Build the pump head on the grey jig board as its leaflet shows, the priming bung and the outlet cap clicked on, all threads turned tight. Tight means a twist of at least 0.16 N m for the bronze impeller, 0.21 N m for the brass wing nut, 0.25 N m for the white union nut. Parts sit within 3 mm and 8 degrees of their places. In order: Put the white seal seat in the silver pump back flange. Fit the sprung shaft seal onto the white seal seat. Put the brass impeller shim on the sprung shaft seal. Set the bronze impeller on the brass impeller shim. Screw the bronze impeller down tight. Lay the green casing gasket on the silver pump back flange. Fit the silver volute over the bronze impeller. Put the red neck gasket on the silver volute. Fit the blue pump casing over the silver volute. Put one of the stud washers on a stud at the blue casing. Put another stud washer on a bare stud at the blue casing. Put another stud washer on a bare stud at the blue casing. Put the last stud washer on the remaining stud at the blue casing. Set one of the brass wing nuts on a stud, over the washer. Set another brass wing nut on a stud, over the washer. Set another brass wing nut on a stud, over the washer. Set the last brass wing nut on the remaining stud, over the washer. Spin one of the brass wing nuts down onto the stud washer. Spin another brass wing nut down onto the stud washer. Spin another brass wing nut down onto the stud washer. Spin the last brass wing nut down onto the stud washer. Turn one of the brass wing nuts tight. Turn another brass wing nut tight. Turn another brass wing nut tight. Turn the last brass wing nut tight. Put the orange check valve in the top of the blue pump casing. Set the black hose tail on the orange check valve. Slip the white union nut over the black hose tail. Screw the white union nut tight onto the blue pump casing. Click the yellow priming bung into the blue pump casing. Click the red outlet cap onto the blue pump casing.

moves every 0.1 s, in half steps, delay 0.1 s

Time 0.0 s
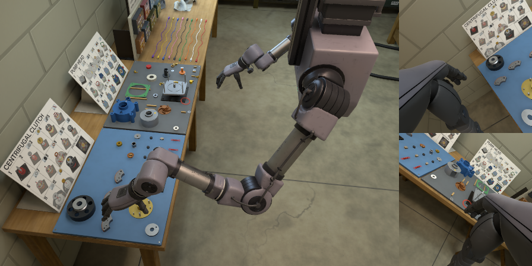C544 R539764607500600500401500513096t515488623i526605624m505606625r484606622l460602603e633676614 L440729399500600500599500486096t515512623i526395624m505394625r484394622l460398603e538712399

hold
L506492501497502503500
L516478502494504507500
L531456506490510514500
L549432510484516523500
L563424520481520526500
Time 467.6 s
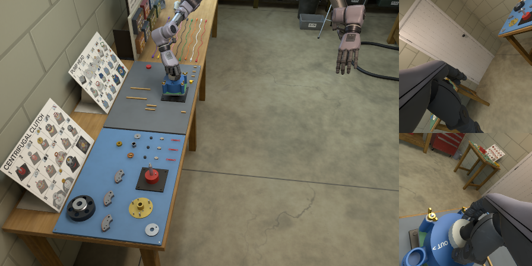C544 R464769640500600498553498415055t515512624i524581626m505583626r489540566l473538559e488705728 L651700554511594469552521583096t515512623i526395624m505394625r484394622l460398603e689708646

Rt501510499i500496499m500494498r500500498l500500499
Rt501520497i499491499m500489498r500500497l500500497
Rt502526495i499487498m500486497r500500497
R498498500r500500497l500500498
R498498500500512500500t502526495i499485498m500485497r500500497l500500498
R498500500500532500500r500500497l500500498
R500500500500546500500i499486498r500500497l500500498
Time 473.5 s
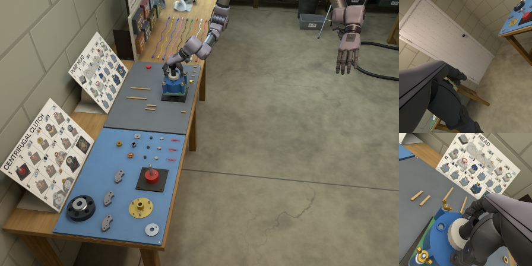C544 R464769639499600500402499520066t515506624i524587626m505587625r489540565l473538559e528725706 L651700554511594469552521583096t515512623i526395624m505394625r484394622l460398603e689708646

R500452500
R500432500
R500434500
R500454500
R500478500
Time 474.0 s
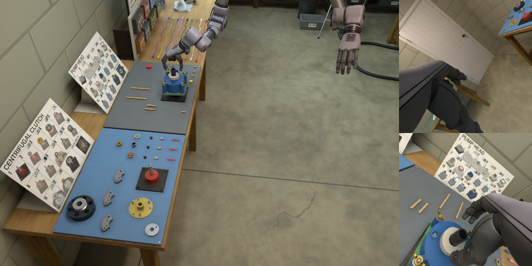C544 R464755638498600499402499520066t515506624i524587626m505587625r489540566l473538559e526724705 L651700554511594469552521582096t515512623i526395624m505394625r484394622l460398603e689708646

R500494500
hold
hold
R504496507500498500500t500502500i500499500m500498500
R513492516500496500500t500506500i500496500m500495500
R530504535500490500500t500509500i499492500m500492500
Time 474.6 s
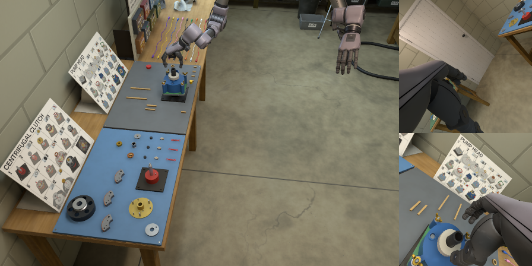C544 R464752639499600499402499519065t515507624i524587626m505587625r489540566l473538559e526724706 L651700554511594469552521583096t515512623i526395624m505394625r484394622l460398603e689708646

R547522551500486500500t500510500i499490500m500490500
R561540569502482499500t500511500i499489500m500489500
R564550574500480498500t500509500m500493500
R562556572500480498500t501507499i500495499m500496499r500500499l500500499
R556558564500484498500t500498500i500498500m500499500r500501500l500499500
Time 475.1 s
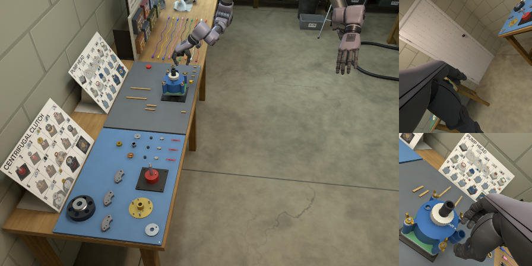C544 R477759654499600500400499505037t515521624i523573626m505573625r489540566l473538559e538726725 L651700554511594469552521583096t515512623i526395624m505394625r484394622l460398603e689708646

R540562545500488500500t500499500i500497500m500497500r500500501
R524566527500492500500t500504500i500498500m500498500r500500501
R510566511t501520495i499491498m500491497r500500498l500501498
R503564503t500501500i500499500m500499500r500500499l500501500
R500546500l500500501
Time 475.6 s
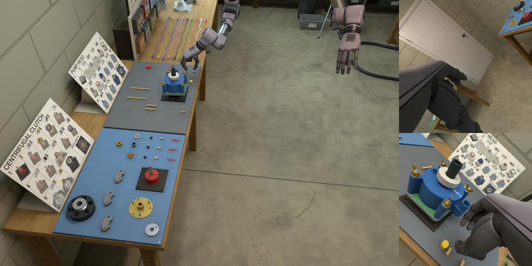C544 R487778665499600501400499495017t516533622i522565624m505566624r489540565l473538558e548723739 L651700554511594469552521583096t515512623i526395624m505394625r484394622l460398603e689708646

R500530500i500504501r500500501
R498514500
hold
R500500500
hold
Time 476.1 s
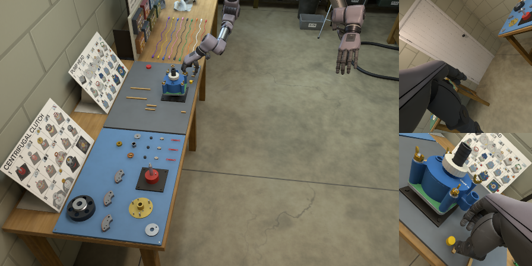C544 R487784665500600500400500495030t515524624i522569625m505569625r489540566l473537560e548723738 L651700554511594469552521583096t515512623i526395624m505394625r484394622l460398603e689708646

R500504500
R500518500
R500532500
R500548500
R500556500
R500542500
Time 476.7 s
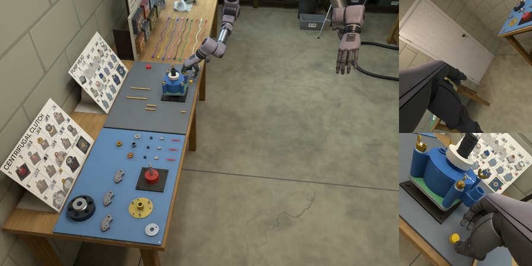C544 R487791665500600500400500495030t515524624i522569625m505569625r489540566l473537560e548724737 L651700554511594469552521583096t515512623i526395624m505394625r484394622l460398603e689708646

R500522500
R500510500
hold
hold
Rt500502500i500498500m500499500
Rt500505500i500495500m500496500
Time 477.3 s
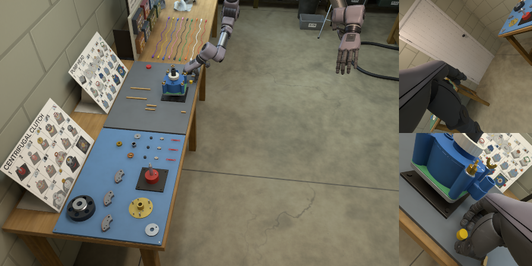C544 R487797665500600500400500495030t515524624i522569625m505569625r489540566l473537560e547724735 L651700554511594469552521583096t515512623i526395624m505394625r484394622l460398603e689708646

hold
Rt500504500i500495500m500495500
Rt500504500i500495500m500495500
Ri500495500m500495500
Rt500503500i499495500m500495500
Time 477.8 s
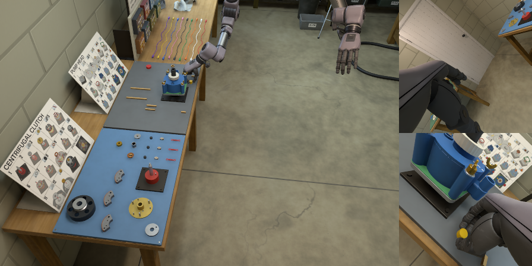C544 R487797665500600500400500495015t515531624i522561626m505561625r489540566l473537560e547724735 L651700554511594469552521583096t515512623i526395624m505394625r484394622l460398603e689708646

Rt500499500i500499500m500495500
Rm500495500
Rt500501500i500498499m500500499
Rt500509498i500494499m500499499r500500499l500500499
Rt501513497i499493498m500498498r500500497l500500497
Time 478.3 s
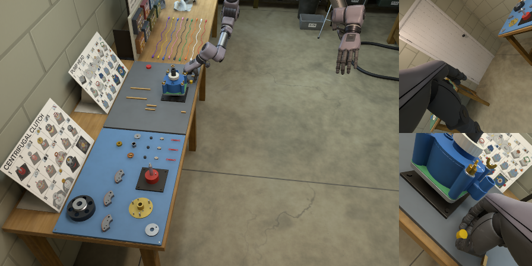C544 R487797665500600500400500495014t515529625i522560625m505558625r489540566l473537560e547724735 L651700554511594469552521583096t515512623i526395624m505394625r484394622l460398603e689708646

Rt501513497i499493498m500496499
Rt502512496i499492497m500495498r500500497l500500497
Rt502512496r500500497l500500498
Rl500500498
Rt501513496m500495498r500500497l500500498
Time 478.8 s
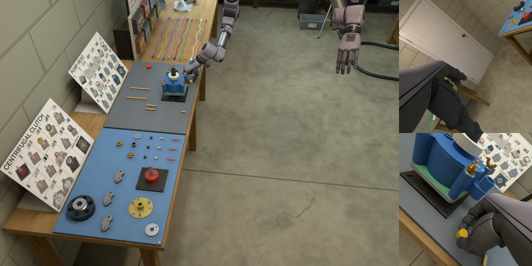C544 R487797665500600500400500495011t515532624i522559626m505557625r489540561l473537555e547724735 L651700554511594469552521583096t515512623i526395624m505394625r484394622l460398603e689708646

Ri499491497l500501498
R500496500t501514496r500501497l500501498
R500488500t502514496l500501498
R500468500r500501498
R500444500r500501499l500501499
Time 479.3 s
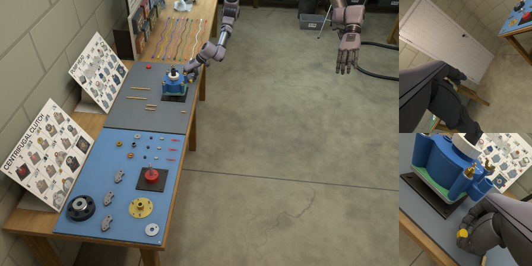C544 R487795665500600500400500495011t515532624i522559626m505557625r488541557l473539552e547724736 L651700554511594469552521583096t515512623i526395624m505394625r484394622l460398603e689708646

R500416500t502515496i499490497m500494498r500501499l500501499
R500402500t502516495m500494497r500501499l500501499
R499396498500498500500i499489496m500493497l500501499
R497398495500492500500
R492418490502476499500m500494497
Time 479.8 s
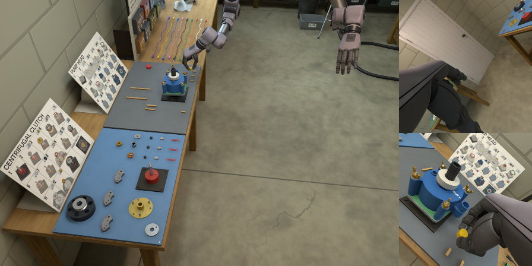C544 R487770664499600500400499494011t515532624i521559626m505557625r488543556l472540551e548723739 L651700554511594469552521582096t515512623i526395624m505394625r484394622l460398603e689708646

R488444482502460499500
R484466475500448500500
R480480472500438500500
R478486472500434500500
R479486470498434500500
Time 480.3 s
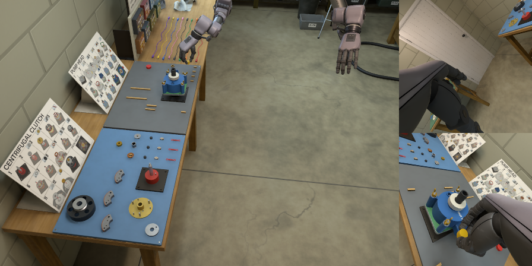C544 R483759658500600501413500451011t515532624i521559626m505557625r488543556l472540551e536721745 L651700554511594469552521583096t515512623i526395624m505394625r484394622l460398603e689708646

R481486470498434500500
R479484470500434500500
R479484470500434498500
R479486468499432498500
R479486470499434498500
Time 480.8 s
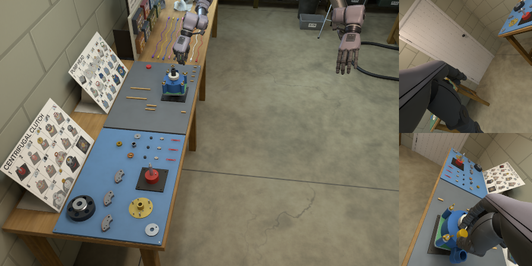C544 R477755650499600501459501409011t515532624i521559626m505557625r488543556l472540551e507710752 L651700554511594469552521583096t515512623i526395624m505394625r484394622l460398603e689708646

R479486470499434498500
R477486469499434498500
R477486469500434500500
R477486469500434500500
R477486469500436498500
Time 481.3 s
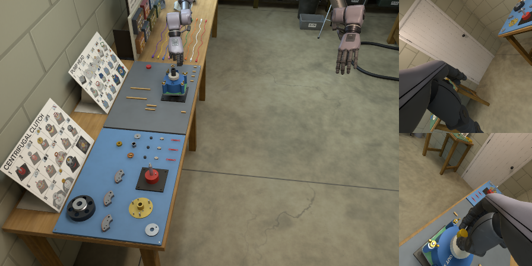C544 R472751642499600501520501402011t515532624i521559626m505557625r488543556l472540551e485696745 L651700554511594469552521583096t515512623i526395624m505394625r484394622l460398603e689708646

R477484469500434498500
R477484469500432498500
R479484470500434498500
R479486468500434500500
R481490470500436500500
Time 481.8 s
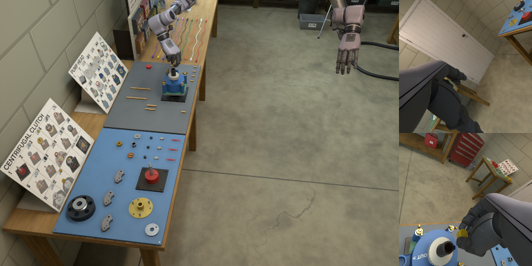C544 R466747634500600500574500433011t515532624i521559626m505557625r488543556l472540551e481699723 L651700554511594469552521583096t515512623i526395624m505394625r484394622l460398603e689708646

R482496473502442500500
R485514480502454500500
R491534487502470500500
R497554495502486500500
R500566498
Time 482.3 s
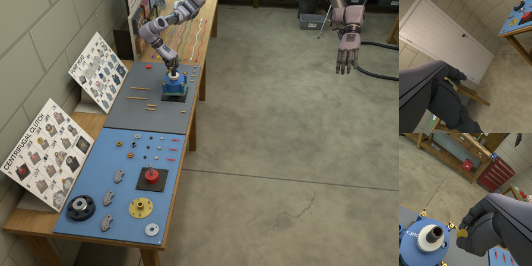C544 R462753628501600500595499469011t515532624i521559626m505557625r488543556l472540551e487702695 L651700554511594469552521583096t515512623i526395624m505394625r484394622l460398603e689708646

R500568500501500502500
R500562500
R500548500
R500530500
R498514501
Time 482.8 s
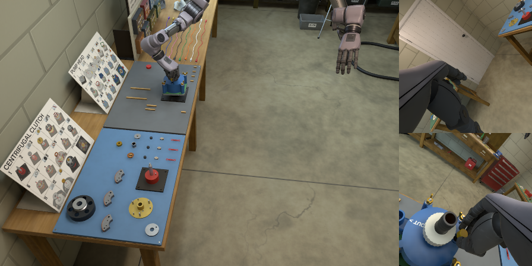C544 R462767628500600500595500470011t515532624i521559626m505557625r488543556l472540551e491703690 L651700554511594469552521583096t515512623i526395624m505394625r484394622l460398603e689708646

hold
hold
hold
Rt503520493i499487495m500493497
R500502500500500498500t505530487i499482492m500488494r500500501l500500501
R502506499501500494500t505532486i498481492
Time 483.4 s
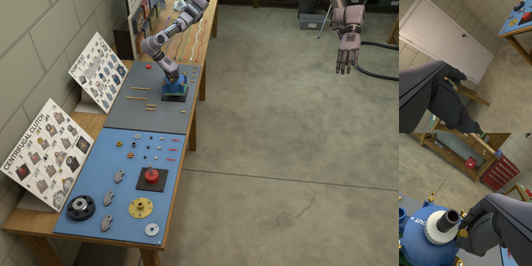C544 R462768628500600500595500469010t515532624i521559626m505557625r488543556l472540551e491703690 L651700554511594469552521583096t515512623i526395624m505394625r484394622l460398603e689708646

R502508499t505532486i498480492m500487494
R500508500r500500499
R498508501
R498510501
R500510502
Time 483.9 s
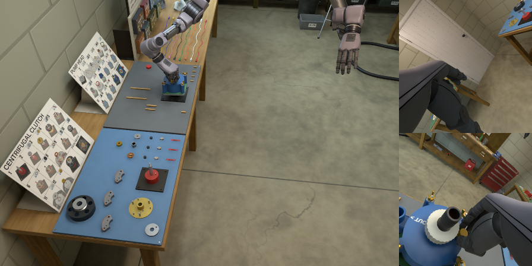C544 R462770628502600501595498469009t515533624i521559626m505556625r488543555l472540552e491702687 L651700554511594469552521583096t515512623i526395624m505394625r484394622l460398603e689708646

R500512502
R500516502t504531486i498479490m500487493l500500499
R497518503
R499518504
R499518504t503531486i498480492m500485492
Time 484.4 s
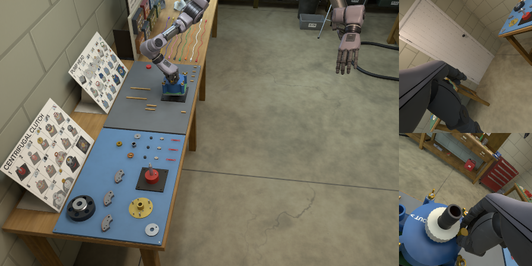C544 R462771628503600501595498470009t516534624i522560626m505556625r488543555l472540551e491701686 L651700554511594469552521583096t515512623i526395624m505394625r484394622l460398603e689708646

hold
hold
R501508504
R501504502
R503500503
R504496501
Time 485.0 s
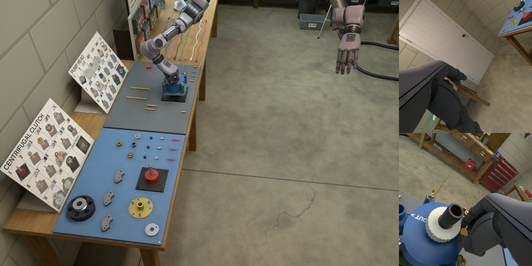C544 R462771628502600501595498469009t516534624i522560626m505556624r488543555l472540551e491702686 L651700554511594469552521583096t515512623i526395624m505394625r484394622l460398603e689708646

hold
R502500500
R500504500
R500508500
R500512502
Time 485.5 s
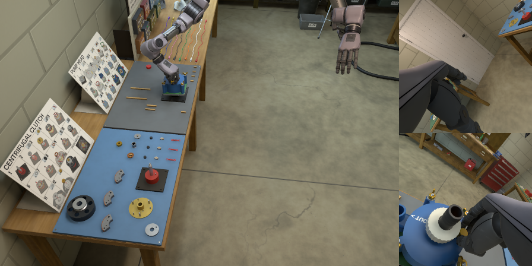C544 R462771628502600501595498469009t516533624i522559626m505556625r488543555l472540551e491702686 L651700554511594469552521582096t515512623i526395624m505394625r484394622l460398603e689708646

R500514502
R500512502
R501510502
R501506502
R502502500
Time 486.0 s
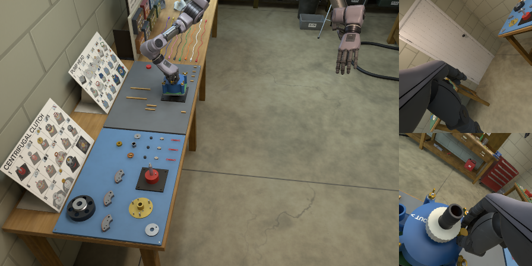C544 R462771628502600501595498470009t516533624i522559626m505556624r488543555l472540551e491702686 L651700554511594469552521583096t515512623i526395624m505394625r484394622l460398603e689708646

R502502500
hold
R502502500
hold
Rt502525490i499485494m500489494
Rt501509497i500495498m500496498
Rt500499500i500501500m500501500
hold
Ri500501500m500501500
Rt500500499i500501500m500501500
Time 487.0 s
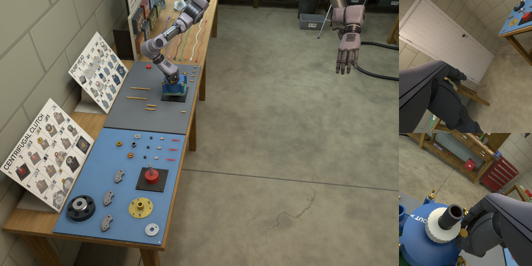C544 R462771628502600501595498469014t516531624i522561626m505558625r488543555l472540551e491702686 L651700554511594469552521583096t515512623i526395624m505394625r484394622l460398603e689708646

Rt500498500i500503500m500503500
Rt500494500i501507500m500509500r500499503l500499502
Rt499492500i501508499m500512500r500499505l500499504
Rt499495501i500505500m500508501r500499505l500499504
Rt500499501i500502500r500499506l500499505
Rt500501500r500499505l500499504
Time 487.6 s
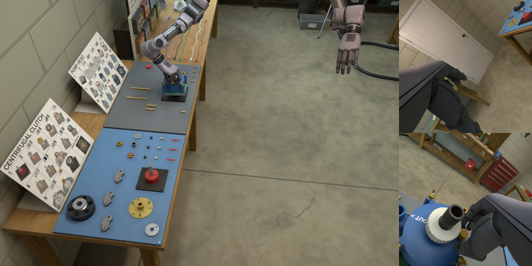C544 R462771628502600501595498469031t515523624i522569625m505569625r488541561l473539555e491702686 L651700554511594469552521583096t515512623i526395624m505394625r484394622l460398603e689708646

Rr500499504l500499504
hold
Rr500500501
R500496500
R500490500
R500476502
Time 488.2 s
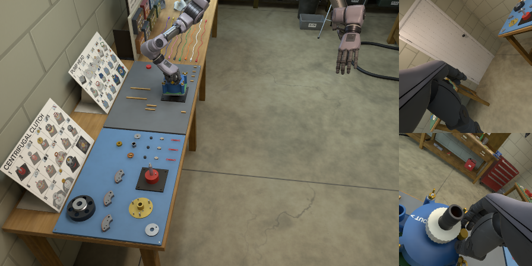C544 R462771628502600501595498469030t515524624i522569625m505569625r489540566l473538559e491702686 L651700554511594469552521583096t515512623i526395624m505394625r484394622l460398603e689708646

R500460500
R500440500
R500428500
R500440500
R500462500
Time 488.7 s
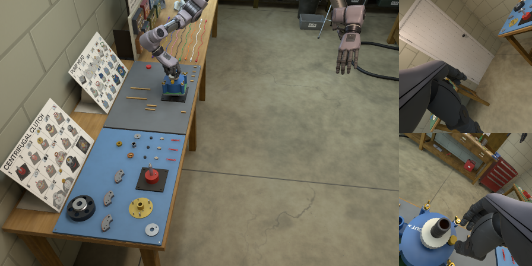C544 R462756628501600501595499470030t515524624i522569625m505569625r489540566l473538559e488702693 L651700554511594469552521582096t515512623i526395624m505394625r484394622l460398603e689708646

R502482500
R500494500
hold
hold
B497499500
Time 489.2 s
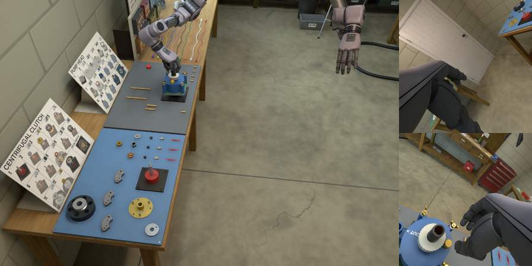C544 R463753628502600501595498469030t515524624i522569625m505569625r489540566l473538559e487702694 L651700554511594469552521583096t515512623i526395624m505394625r484394622l460398603e689708646

B486495500
B472490501
B459486501
B450483501
B447482501
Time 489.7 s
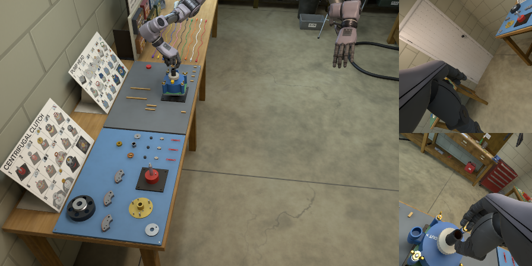C544 R462753642502600501595498470030t515524624i522569625m505569625r489540566l473538559e487701705 L651700568511594469552521583096t515512623i526395624m505394625r484394622l460398603e689708657

B448482502
B454485501
B463488501
B475492501
hold
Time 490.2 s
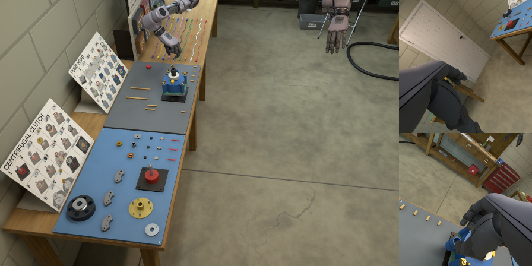C544 R463753668502600501595498470030t515524624i522569625m505569625r489540566l473538559e487701732 L652701595511594469552521583096t515512623i526395624m505394625r484394622l460398603e689708685

hold
hold
hold
hold
hold
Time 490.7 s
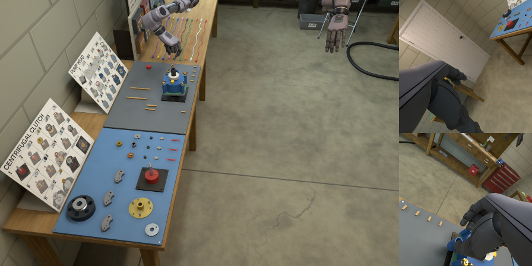C544 R463753669502600501595498470030t515524624i522569625m505569625r489540566l473538559e487701734 L652700596511594469552521583096t515512623i526395624m505394625r484394622l460398603e689708688

hold
Rt500497501i501505501m500496498
Rt500485502i502517502m500483486
Rt500473501i503525501m500477469
Rt500471498i503528498m500481460
Rt500478497m500492467
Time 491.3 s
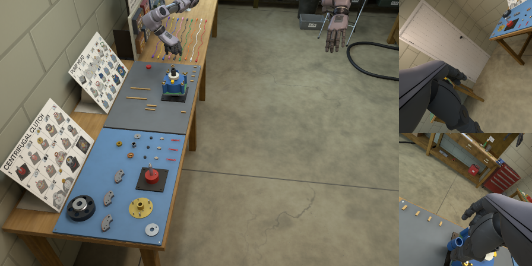C544 R463753669502600501595498470050t515504626i524591627m505548601r489540566l473538559e487701735 L652700596511594469552521583096t515512623i526395624m505394625r484394622l460398603e689708688

Ri501509498m500498484
Rm500499494
Rm500500497
R500500500500502500500t500505501i500498500
R495504505500510500500t500509502i499495501
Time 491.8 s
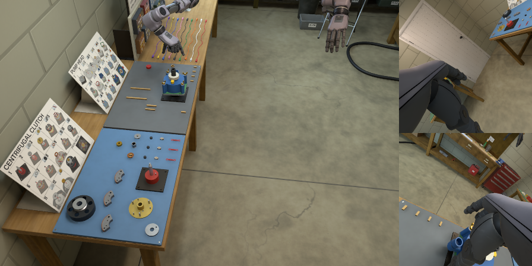C544 R463753669502600501595498470070t515488623i526604625m505543575r489540566l473538559e487701735 L652700596511594469552521583096t515512623i526395624m505394625r484394622l460398603e689708688

R489508512500520500500t500511501i499493500
R480516520500538500500t500511500i499493499
R473522524500554500500t500510500i500494499
R467524531500562500500t500510500i500494499
R465526532498568501500t500510500i499492500
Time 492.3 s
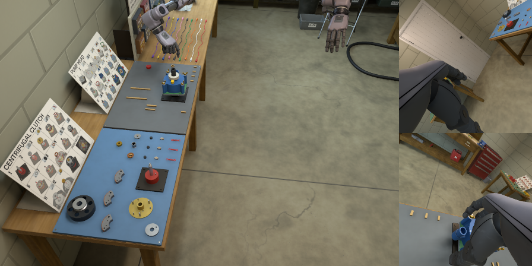C544 R458756673502600501580499440047t515505625i525591626m505543575r489540566l473538559e484702746 L652700596511594469552521583096t515512623i526395624m505394625r484394622l460398603e689708688

R467526533498568501500t500511500i499490500
R467526533498568500500t500503500i499490500
R465526530498568500500t500502500i500495500
R465528532500568502500i500495500
R465528532500568502500
